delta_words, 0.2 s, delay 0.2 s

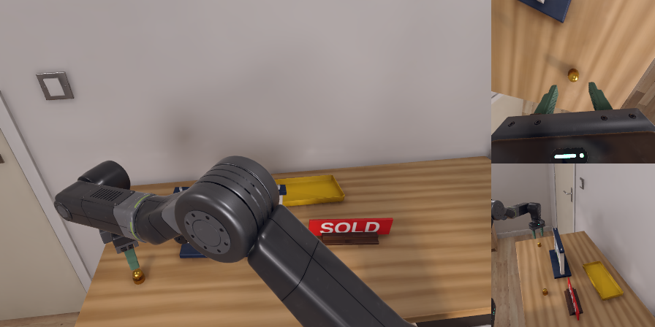R -302 586 504, 0 100 0, 48 1 -88, 55. Camera 682, -2 54 84, 100 3 0

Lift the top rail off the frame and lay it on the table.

R right 24 up 96 away 11 cw 9
